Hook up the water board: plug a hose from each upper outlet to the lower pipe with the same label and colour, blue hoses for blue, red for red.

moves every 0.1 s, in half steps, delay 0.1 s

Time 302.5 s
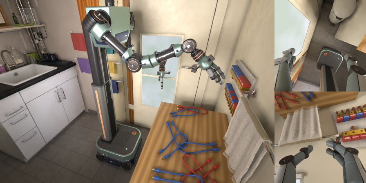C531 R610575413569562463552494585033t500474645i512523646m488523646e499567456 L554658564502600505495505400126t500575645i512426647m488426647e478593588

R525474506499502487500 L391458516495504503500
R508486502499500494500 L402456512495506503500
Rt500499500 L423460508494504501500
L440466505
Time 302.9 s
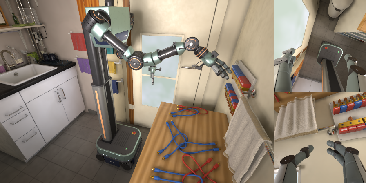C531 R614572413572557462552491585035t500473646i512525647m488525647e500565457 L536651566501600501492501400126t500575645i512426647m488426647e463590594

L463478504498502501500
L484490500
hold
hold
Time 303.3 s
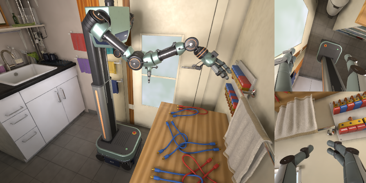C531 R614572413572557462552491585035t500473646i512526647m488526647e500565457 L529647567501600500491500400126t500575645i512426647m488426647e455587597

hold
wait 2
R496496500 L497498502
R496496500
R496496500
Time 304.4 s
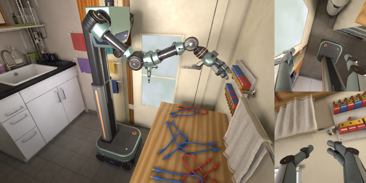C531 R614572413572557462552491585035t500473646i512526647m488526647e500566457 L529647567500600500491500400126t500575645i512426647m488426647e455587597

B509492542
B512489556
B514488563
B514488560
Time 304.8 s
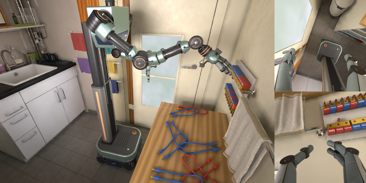C531 R630571431577557471541491591035t500473646i512526647m488526647e513565461 L526647573500600500503500400126t500575645i512426647m488426647e448587593

B512490552
B508493534
B503497516
hold
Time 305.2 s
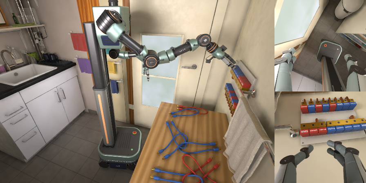C531 R644572450579558481529491595035t500473646i512526647m488526647e522566465 L524647578500600500516500401126t500575645i512426647m488426647e444587589

hold
hold
hold
hold
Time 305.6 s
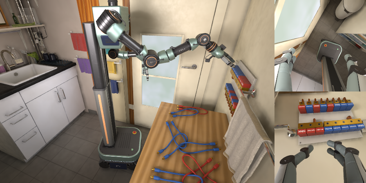C531 R643571451580557481529491595035t500473646i512526647m488526647e522566465 L522647579500600500516500401126t500575645i512426647m488426647e444587589

hold
hold
hold
hold
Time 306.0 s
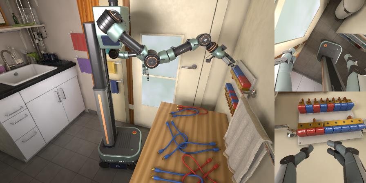C531 R644572451580557481529491595035t500473646i512526647m488526647e522566465 L523647578500600500516500401126t500575645i512426647m488426647e444587589

hold
R497504499 L500504500
R499516498e502516499 L500516500e503520501
R499532498e502534499 L499532498e502538499
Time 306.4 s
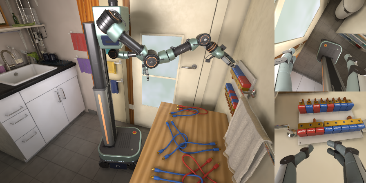C531 R644572451580557481529491595035t500473646i512526647m488526647e522567465 L523648579500600500516500401126t500575645i512426647m488426647e444588589

R497542499e503544501 L497542499e502548499
R497538499e502542499 L497540499e502544499
R497526499e502530499 L498528501e503532501
hold
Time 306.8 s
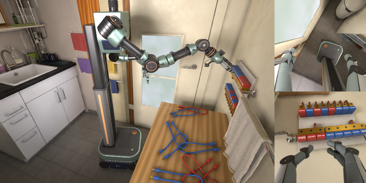C531 R644580451580557481529491595035t500473646i512526647m488526647e522574465 L523656578500600500516500401126t500575645i512426647m488426647e444596589

L497500499
hold
hold
hold
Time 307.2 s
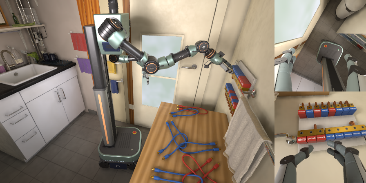C531 R644581451580557481529491595035t500473646i512526647m488526647e522575465 L523657578500600500516500401126t500575645i512426647m488426647e444597589

R480514486507510503500
R461530470516520507500
R440550454525532511500
R429558442529538513500
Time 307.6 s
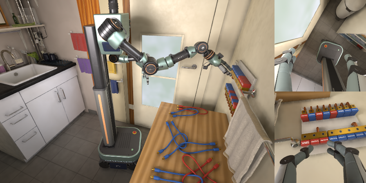C531 R639586447576561478538486592035t500473646i512526647m488526647e519579463 L523657579500600500516500401126t500575645i512426647m488426647e444597589

R418566437531542514500
R416568436533546513500
R411570436533548513500
R412566438530546512500
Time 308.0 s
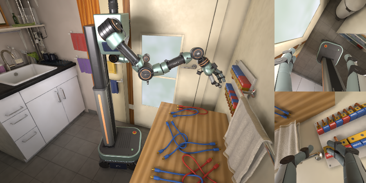C531 R622600434562573472565471570035t500473646i512526647m488526647e511587456 L523657578500600500516500401126t500575645i512426647m488426647e444597589

R408568439529548513500
R406566440528550511500
R405564442526550512500
R404562443524550513500
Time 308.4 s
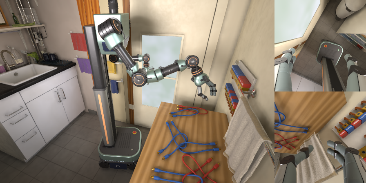C531 R605613423548583470584466542036t500473646i512526647m488526647e503591448 L523657578500600500516500401126t500575645i512426647m488426647e444597589

R405562445523550512500
R401564443523550512500
R404562443522550513500
R405562442520550514500
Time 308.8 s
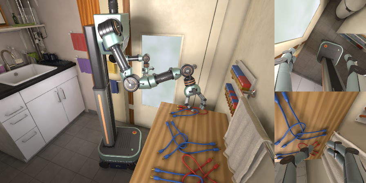C531 R583628410528592472596471500036t500473646i512526647m488526647e488594433 L523657578500600500516500401126t500575645i512426647m488426647e444597589

R407568441520550514500
R407568441522550513500
R408568443522550510500
R405568445522552510500
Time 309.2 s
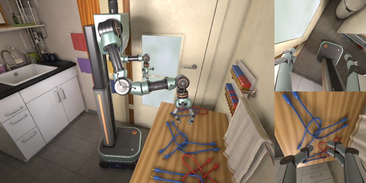C531 R566640400512597478592481467036t500473646i512526647m488526647e480592424 L523657578500600500516500401126t500575645i512426647m488426647e444597589

R406568447521552508500
R406568451520554507500
R417570458516550504500
R437568468513538502500
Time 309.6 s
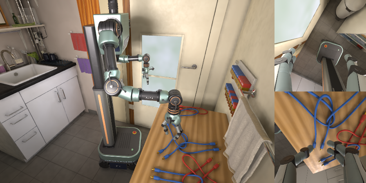C531 R546655389500600491574494433036t500473646i512526647m488526647e469587412 L523657578500600500516500401126t500575645i512426647m488426647e444597589

R458564481508524502500
R477550493504512502500
R491530501
hold
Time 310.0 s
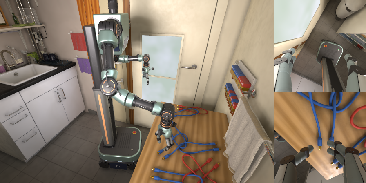C531 R536668385497600498559500419036t500473646i512526647m488526647e466586411 L523657578500600500516500401126t500575645i512426647m488426647e444597589

R499498503499500498500
hold
hold
hold
